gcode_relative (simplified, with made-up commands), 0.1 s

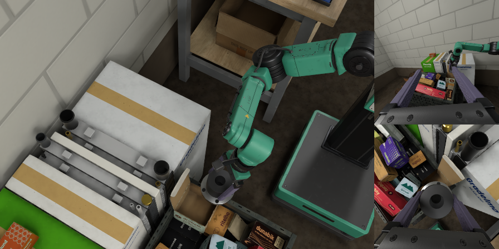R 478 -388 747, 32 -25 -91, -69 -72 -5, 74. L 415 98 1013, 40 -91 -11, -92 -39 -11, 80. Camera 819 -305 1878, -37 -20 -91, -49 87 1

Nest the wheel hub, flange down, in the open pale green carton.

T1 G91 G1 X9.8 Y-8.7 Z-13.5 A0.0 B0.0 C0.0 S63.0
T2 G91 G1 X0.5 Y-0.4 Z-0.2
